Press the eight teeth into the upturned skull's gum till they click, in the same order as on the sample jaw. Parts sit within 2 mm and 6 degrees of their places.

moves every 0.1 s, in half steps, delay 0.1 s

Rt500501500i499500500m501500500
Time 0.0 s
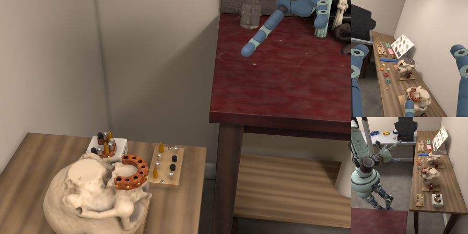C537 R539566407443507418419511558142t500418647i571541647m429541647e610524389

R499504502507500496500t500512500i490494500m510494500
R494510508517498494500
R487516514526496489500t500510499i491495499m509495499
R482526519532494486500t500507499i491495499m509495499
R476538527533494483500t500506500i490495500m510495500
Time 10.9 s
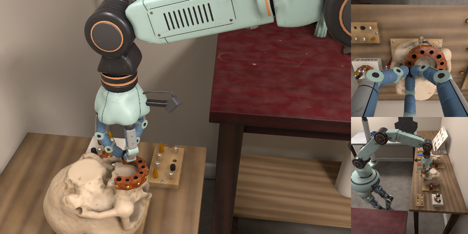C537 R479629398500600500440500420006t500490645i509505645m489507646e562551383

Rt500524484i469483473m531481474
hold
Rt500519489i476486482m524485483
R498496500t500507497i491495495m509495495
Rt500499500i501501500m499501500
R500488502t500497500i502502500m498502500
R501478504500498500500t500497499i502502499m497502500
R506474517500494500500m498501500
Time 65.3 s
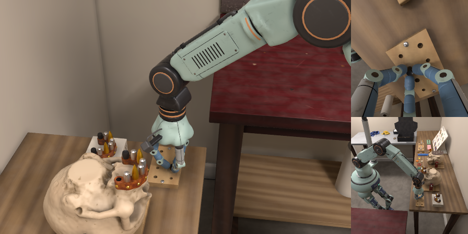C537 R499675438500600500461500592011t500487647i512507647m488507647e562562404

Rt500504498i495497497m505497497
Rt500507495i490494493m510495493
Rt500509494i488493492m512493492
R500496500t500507496i491495494m509495494
R500484500i491495495m509495495
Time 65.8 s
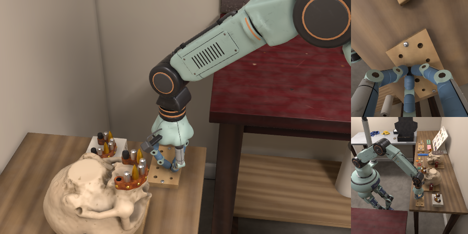C537 R499675438500600500461500592008t500489646i510506646m489506646e562562404

R500468500
R500450500
R497434495
R492416485
R486410470
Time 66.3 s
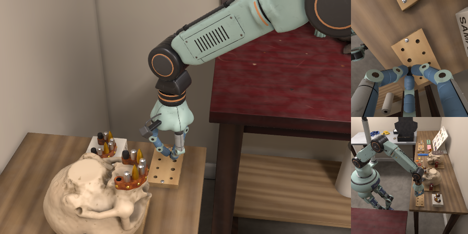C537 R499662437500600500461500592008t500489646i510506646m489506646e565557403

R481410457
R477412448
R476416444t500508496i490494494m510495494
R475420440t500509496i489493494m512494494
R473420441i488493493m512494493
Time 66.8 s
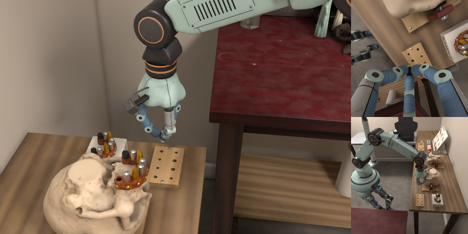C537 R493636422500600500461500592008t500489646i510506646m489506646e570546392

R472422437
R469428434t500509495i487493492m513493492
R467436426
R463448419m512493493
R462466413
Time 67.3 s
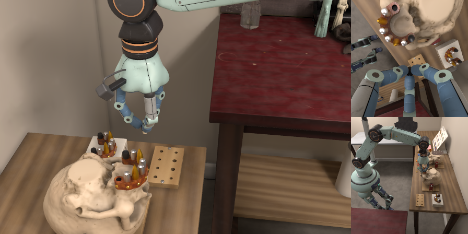C537 R486619405500600500461500592007t500489646i510506646m490506646e570544386

R462486415
R466504422
R471522435
R481532457
R490538478
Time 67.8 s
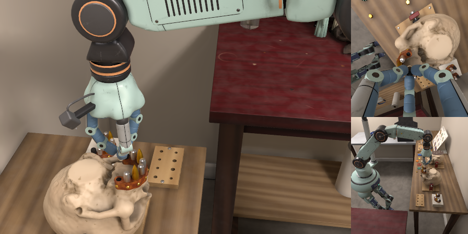C537 R477618385500600500461500592007t500489646i510506646m490506646e564548378

R496534493
R500526498
R500516500
hold
hold
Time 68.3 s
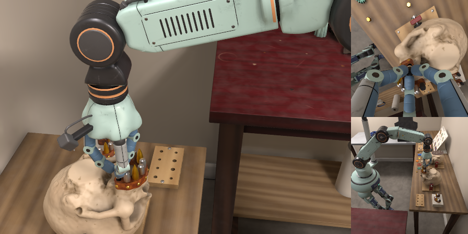C537 R476625383500600500461500592007t500489646i510506646m490506646e562550377

hold
R500502500
R500506500
R500514500
R500518500
R500512500
hold
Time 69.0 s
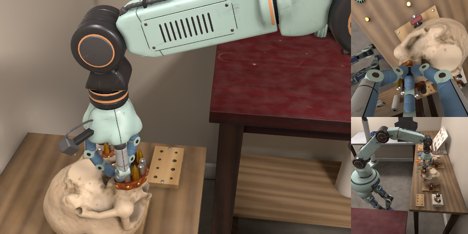C537 R476628383500600500461500592007t500489646i510506646m490506646e561551377

hold
R500512500t500512494i484491490m516491490
R500524500t500520488i475486481m525486481
R500530500t500524484i470483475m530483475
R500536500t500524484i469483475
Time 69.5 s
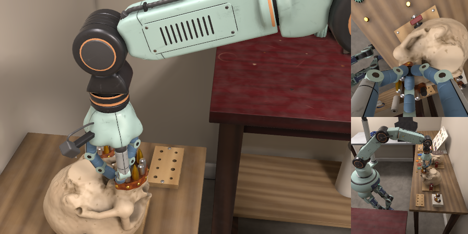C537 R476629383499600500461500592006t500490645i510505645m490506645e561551377

R498536500
R498532500
R498520500
R498506500
R498498500
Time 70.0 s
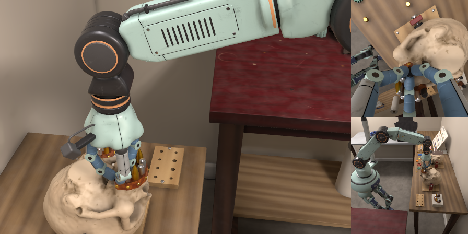C537 R476629383499600500461500592006t500490645i510505645m490506645e561551377

R500494500
R500494500
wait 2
R500496500t500513493i484491489m517491489
Rt500500499i499500500m501500500
R500488500t500498500i502501500m498501500
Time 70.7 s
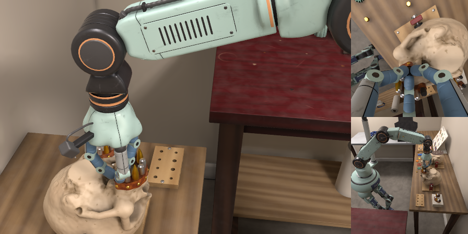C537 R476629383500600500461500592007t500489645i510505646m489506646e561551377

R500478500t500497500i503502500m497502500
R502466500500500502500t500489501i510506500m491505500
R502454500502500508500t500482501i516509501m486509501
R512444499502500518500t500485501i513508501m488508501
R522442497503500528500t500491501m492505501
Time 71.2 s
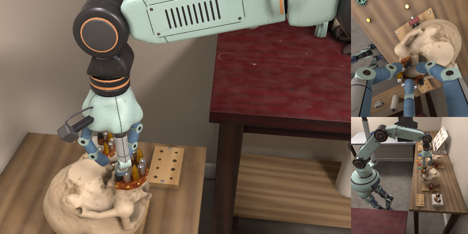C537 R477618383493600501461496592038t500472646i524513646m477513646e567545376

R536446495505500536500i504503500
R544454495505500538500t500498500i502501500m498501500
R552460493506500540500
R556466492506500540500
R552472493505500538500
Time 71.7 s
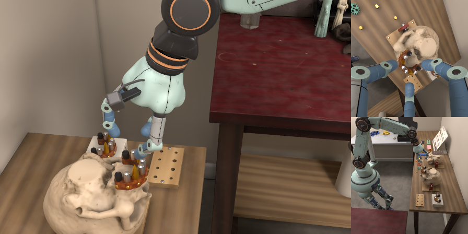C537 R487607382462592505465481592047t500469647i527516647m473516647e590528375

R542480496505500536500
R530488497504500532500
R520492497502500526500
R508496498501500514500
R502500500
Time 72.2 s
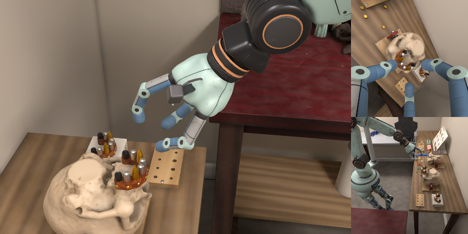C537 R495602381436577508473468591047t500468647i527516647m473516647e614520373

hold
hold
hold
hold
hold
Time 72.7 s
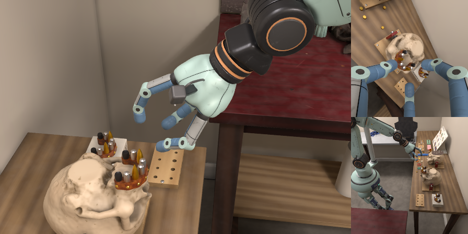C537 R495602381436577508473468591047t500468647i527516647m473516647e614520373

hold
hold
hold
hold
hold
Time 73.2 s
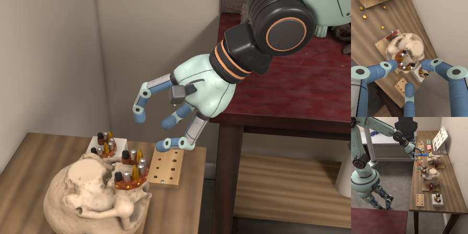C537 R495602381436577508473468591047t500468647i527516647m473516647e614520373

done
